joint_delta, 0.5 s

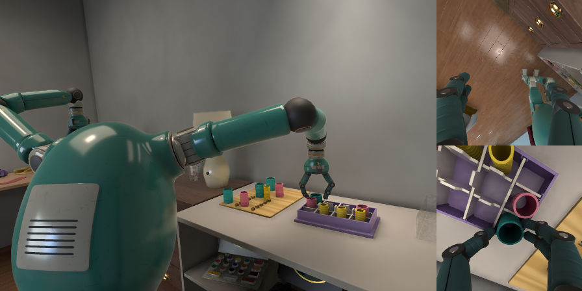R joints 117 122 -115 89 107 -73 -104, 333 -640 69, -1 2 -100, 0 100 2, 47, tips 0 -33 145, 12 32 147, -12 32 146. L joints 32 124 12 107 -52 97 -60, 376 379 300, 0 0 -100, 0 -100 0, 126, tips 0 75 145, 12 -74 147, -12 -74 147. Torso joints 408. Base. Camera -668 -456 404, 98 18 -12, 17 -98 -7

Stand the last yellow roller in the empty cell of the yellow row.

R507506560514489439520498t500502500i500498500m500498500 L499501500500500499499500 B500500500
